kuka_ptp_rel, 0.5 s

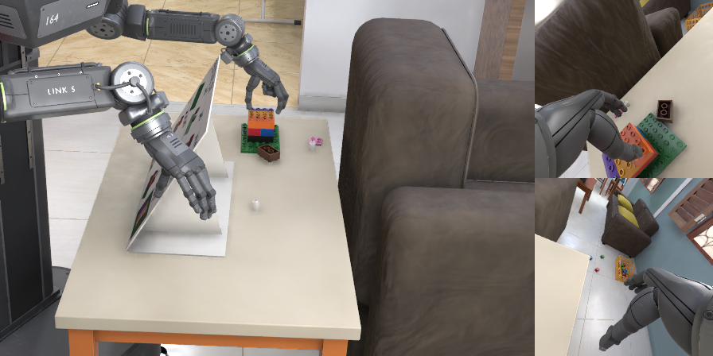R joints 54 58 -67 115 39 -68 59, 520 -227 242, 0 0 -100, 100 0 0, 81, tips 13 -10 103, 18 89 104, 3 90 105, -11 90 102, -24 88 86. L joints -37 24 38 111 44 -55 -3, 283 489 102, 1 -7 -100, -94 -34 2, 58, tips 12 -4 104, 20 -75 105, 5 -75 105, -8 -33 55, -18 -33 49. Torso joints 671. Base. Camera 1198 -1279 923, -40 80 -45, 88 47 5

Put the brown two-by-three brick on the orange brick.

R: PTP_REL {A1 0.02, A2 0.06, A3 0.02, A4 0.06, A5 0.04, A6 -0.01, A7 0.00}
L: PTP_REL {A1 14.92, A2 13.35, A3 -13.40, A4 -25.24, A5 31.66, A6 -12.11, A7 -34.36}
L: GRIP(58.8)
